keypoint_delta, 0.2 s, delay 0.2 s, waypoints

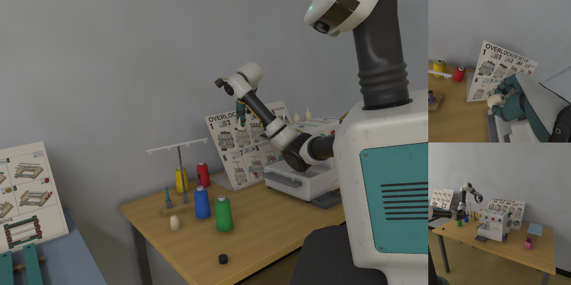R 84 236 1211, -7 99 11, -1 -11 99, 23, tips 15 28 124, 24 66 126, 6 65 125, -10 43 56, -22 42 51. Base. Camera 1277, -3 25 97, 99 10 0

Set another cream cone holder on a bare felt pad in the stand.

R576469565504499504512505476t501514496i499492498m500495498r500500500l501499501 B500500500
